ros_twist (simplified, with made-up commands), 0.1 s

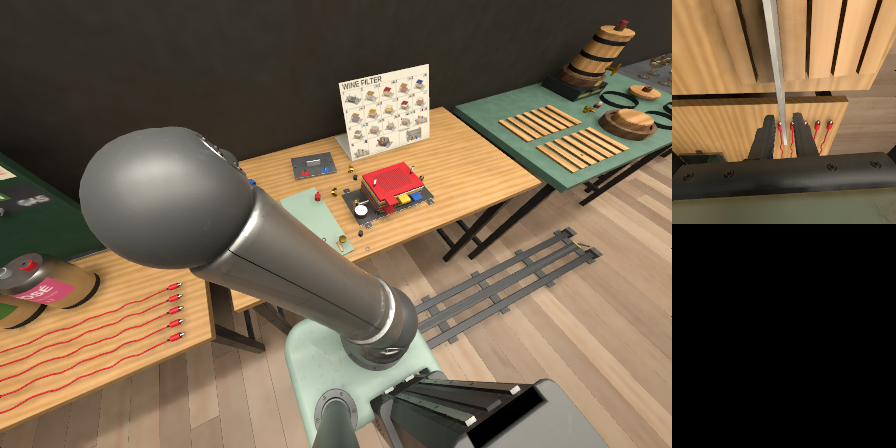R 436 273 132, -2 34 -94, -100 -7 0, 20. Base. Camera -3 121 676, 51 -23 -83, -41 -91 0

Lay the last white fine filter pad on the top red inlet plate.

twist: {linear: {x: -0.001, y: 0.000, z: -0.005}, angular: {x: 0.00, y: 0.00, z: 0.00}}
gripper: {position: 0.014}
cmd_vel: {linear: {x: 0.000, y: 0.000}, angular: {z: 0.00}}
